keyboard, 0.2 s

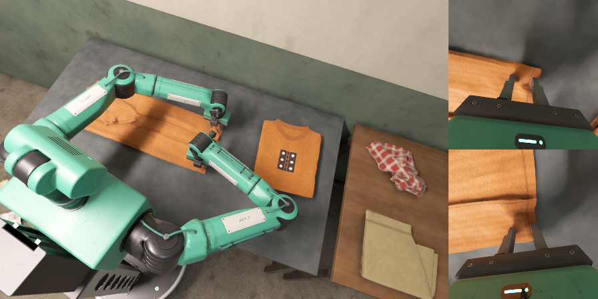R -7 1159 465, 0 100 1, 95 0 -32, 34. L 58 1159 659, 1 100 1, 95 -1 -32, 34. Base. Camera 1175, 7 90 42, 100 -8 0

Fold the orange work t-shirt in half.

R> a2 w1 x5 L> a2 r1 w2 x5
